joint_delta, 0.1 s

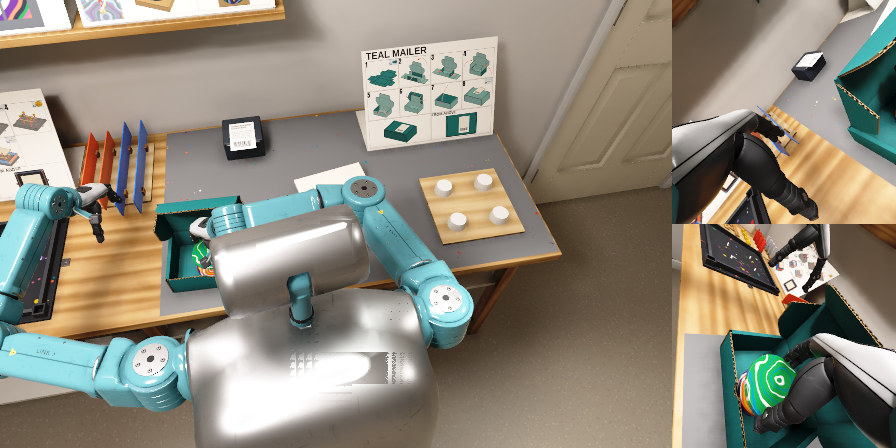R joints 94 -7 -87 90 50 -75 62, 454 181 916, 0 0 -100, 80 61 0, 87, tips 15 -3 125, 21 99 125, 4 98 125. L joints 93 74 -72 96 85 -64 7, 559 407 979, 0 0 -100, -96 27 0, 96, tips 15 12 123, 21 -104 125, 4 -106 125. Torso joints 232. Base. Camera -205 12 1887, 56 -12 -82, -22 -98 0

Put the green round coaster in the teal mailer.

R475484483437483542472485t501542497i499471501m501486500 L500500500501500500500500t500500501i500499500m500500500 B500500500
